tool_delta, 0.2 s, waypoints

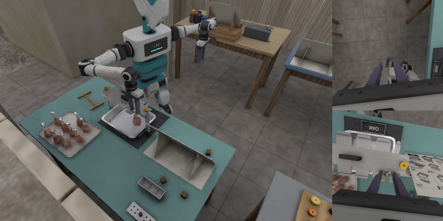R -193 840 860, 0 100 -1, 81 0 -59, 39. L 258 790 1352, 0 100 0, -54 0 -84, 38. Base. Camera 1091, 0 70 71, 100 1 0

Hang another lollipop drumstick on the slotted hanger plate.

R489492483501498503500 L500500500500500500500 B500500500
